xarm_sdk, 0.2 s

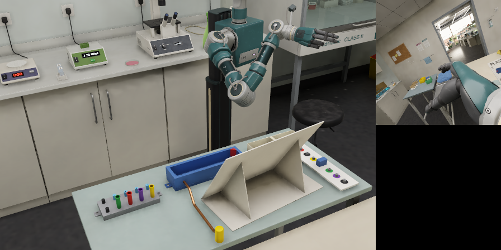R 559 20 433, 64 71 -30, 77 -56 30, 96, tips 15 -12 123, 24 105 124, 6 106 125, -10 40 67, -22 39 60. Base. Camera 1492 -1435 968, -70 52 -49, 62 79 -4
arm.set_servo_cartesian([559.0, 20.0, 432.7, 135.0, -64.9, 95.8])
arm.set_gripper_position(850)
arm.move_thumb(15.1, -12.3, 123.0)
arm.move_index(23.7, 105.4, 124.3)
arm.move_middle(6.1, 106.3, 125.3)
arm.move_ring(-9.7, 39.8, 66.6)
arm.move_little(-21.6, 39.4, 59.8)
base.move(0.0, 0.0, 0.0)

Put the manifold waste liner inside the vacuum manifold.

arm.set_servo_cartesian([558.1, 16.5, 433.8, 134.8, -62.4, 97.5])
arm.move_thumb(15.0, -9.3, 124.0)
arm.move_index(23.7, 99.4, 125.3)
arm.move_middle(6.1, 103.3, 125.3)
arm.move_ring(-9.8, 39.9, 66.4)
arm.move_little(-21.5, 39.4, 59.7)
base.move(0.0, 0.1, 0.0)
